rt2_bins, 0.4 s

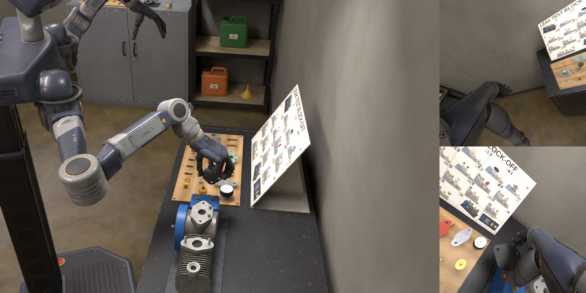R 480 -373 157, 0 0 -100, 92 -39 0, 54, tips 16 11 125, 23 80 125, 6 80 125, -10 42 58, -21 41 53. L 422 298 359, 0 0 -100, -100 0 0, 96, tips 15 12 123, 21 -106 124, 4 -106 125, -13 -107 122, -28 -104 102. Base. Camera 155 -1294 887, 29 79 -55, 95 -32 4

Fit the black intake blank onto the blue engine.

0 92 64 137 128 128 128 151 128 128 128 128 128 128 128 128 128 128 128 128 128 128 128 128 128 128 128 128 128 0 128 128 128 128 128 128 128 128 128 128 128 128 128 128 128 128 128 128
